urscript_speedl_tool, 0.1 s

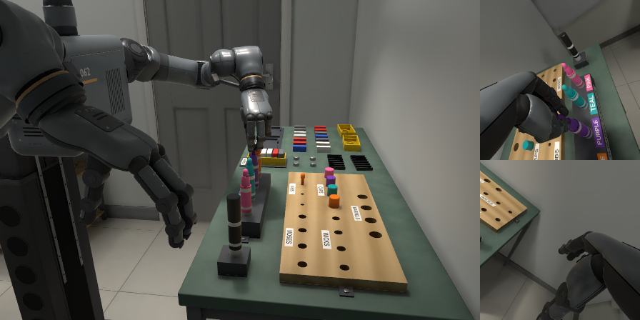R -123 199 363, 0 100 0, 99 0 -17, 96, tips 17 -13 122, 29 106 123, 6 107 125, -18 107 121. L 24 277 862, 0 100 0, -23 0 97, 2, tips 17 -37 123, 24 -56 124, 6 -55 124, -14 -43 56. Base. Camera 412, -1 34 94, 100 3 0

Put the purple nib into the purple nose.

speedl(in_tool([0.000, 0.000, 0.000, 0.00, 0.00, 0.00]), a=5) # right
rq_move(0) # right
set_thumb([0.000, 0.000, 0.000]) # right
set_index([0.000, 0.000, 0.000]) # right
set_middle([0.000, 0.000, 0.000]) # right
set_ring([0.000, 0.000, 0.000]) # right
speedl(in_tool([-0.001, 0.000, 0.027, 0.00, 0.00, 0.00]), a=5) # left
rq_move(255) # left
set_thumb([0.000, 0.000, 0.000]) # left
set_index([0.000, 0.000, 0.000]) # left
set_middle([0.000, 0.000, 0.000]) # left
set_ring([0.000, 0.000, 0.000]) # left
set_base([0.000, 0.000, 0.00])
